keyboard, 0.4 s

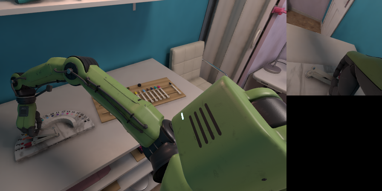R -427 594 452, -2 99 12, 7 12 -99, 0, tips 17 35 107, 19 55 108, 6 44 70, -10 40 63. Base. Camera 659, 3 64 77, 100 -4 0

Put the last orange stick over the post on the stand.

> f9 w3 e4
